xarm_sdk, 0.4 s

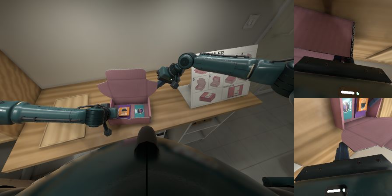R 533 -53 123, 13 55 -82, -18 83 53, 0. L 435 197 27, 62 4 -78, -6 100 0, 9. Base. Head 0 50. Camera 105 0 533, 64 0 -76, 0 -100 0
right.set_servo_cartesian([533.1, -52.6, 122.6, 147.5, 12.1, -175.4])
right.set_gripper_position(0)
left.set_servo_cartesian([435.4, 197.1, 27.4, 179.9, 38.7, -176.6])
left.set_gripper_position(69)
base.move(0.0, 0.0, 0.0)
head.move(0.0, 49.9)

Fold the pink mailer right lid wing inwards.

right.set_servo_cartesian([492.6, -45.2, 120.5, 149.9, 18.4, -175.8])
left.set_servo_cartesian([435.4, 198.1, 18.4, 179.8, 38.6, -176.7])
left.set_gripper_position(3)
base.move(0.0, -0.1, 0.0)
head.move(0.1, 49.8)
